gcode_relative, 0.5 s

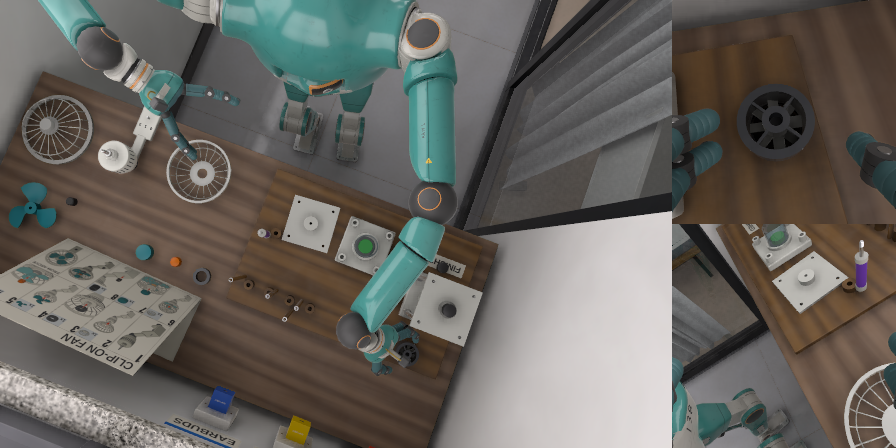R 328 -175 229, 27 74 -62, 80 -53 -29, 126, tips 0 -75 146, 12 74 147, -12 74 147. L 746 339 64, 26 57 -78, 91 -42 0, 80, tips 0 49 146, 12 -48 147, -12 -48 147. Base. Camera 542 138 1086, -7 -1 -100, -20 98 0

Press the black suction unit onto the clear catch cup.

T2 G91 G1 X2.1 Y17.5 Z-25.7 A0.0 B0.1 C-0.4 S67.2
T2 M100 (thumb) 0.0 -2.4 0.0
T2 M100 (index) 0.0 6.3 0.0
T2 M100 (middle) 0.0 6.1 0.0
